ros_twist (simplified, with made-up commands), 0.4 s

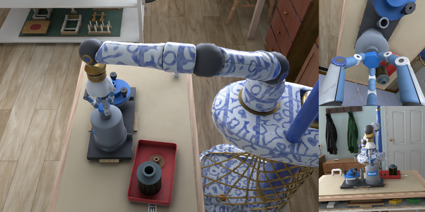R 608 220 1043, 0 1 -100, -99 -11 0, 34, tips 0 -25 146, 22 12 146, -22 13 146. Base. Camera 268 817 1874, 14 -60 -78, -97 -23 0

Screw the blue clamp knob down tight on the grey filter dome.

twist: {linear: {x: 0.000, y: 0.000, z: 0.000}, angular: {x: 0.00, y: 0.00, z: 0.02}}
gripper: {position: 0.038}
thumb: {thumb_x: 0.000, thumb_y: -0.041, thumb_z: 0.014}
index: {index_x: 0.049, index_y: 0.023, index_z: 0.021}
middle: {middle_x: -0.054, middle_y: 0.027, middle_z: 0.024}
cmd_vel: {linear: {x: 0.000, y: 0.000}, angular: {z: 0.000}}
